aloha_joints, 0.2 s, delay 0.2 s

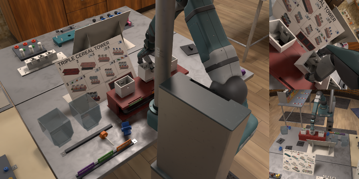R joints -72 40 105 13 -16, 218 517 990, 9 -26 -96, 8 96 -25, 57, tips 14 12 124, 21 84 126, 5 84 125. Torso joints 763. Base. Camera -562 -256 1811, 50 56 -66, 73 -69 -4
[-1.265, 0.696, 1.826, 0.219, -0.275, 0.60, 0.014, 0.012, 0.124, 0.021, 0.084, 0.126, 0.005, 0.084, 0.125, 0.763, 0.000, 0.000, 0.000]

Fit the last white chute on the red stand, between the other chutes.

[-1.266, 0.740, 1.823, 0.178, -0.275, 0.44, 0.016, 0.029, 0.122, 0.021, 0.071, 0.125, 0.005, 0.075, 0.123, 0.763, 0.000, 0.000, 0.000]
